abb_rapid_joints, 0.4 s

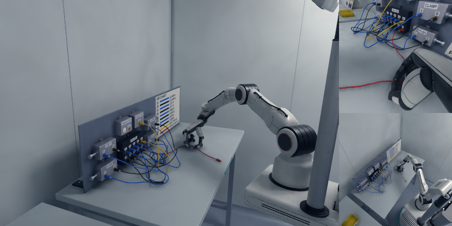R joints 29 63 56 -106 -104 129, 649 -149 852, -39 31 -86, 62 79 0, 0, tips 26 55 155, 27 74 157, 9 64 89, -14 61 80, -31 60 72. Torso joints 517. Base. Camera -176 1068 1471, 62 -74 -26, -76 -64 1
MoveAbsJ [29.1,62.8,56.2,-106.2,-103.6,129.2], vmax, fine, tool0;
g_MoveTo 0.0;
Set_thumb [25.7,54.8,154.6];
Set_index [26.6,73.5,156.7];
Set_middle [9.1,64.1,89.0];
Set_ring [-14.3,60.9,79.7];
Set_little [-31.0,59.7,72.3];
Set_torso [516.6];
Set_base [0.0,0.0,0.0];

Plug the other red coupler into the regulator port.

MoveAbsJ [29.1,63.0,55.9,-106.1,-102.9,129.6], vmax, fine, tool0;
g_MoveTo 0.3;
Set_thumb [25.7,60.7,151.5];
Set_index [27.9,67.9,153.7];
Set_middle [9.1,63.1,93.0];
Set_ring [-14.3,59.9,82.7];
Set_little [-30.0,57.7,75.3];
Set_base [-0.1,0.0,0.0];
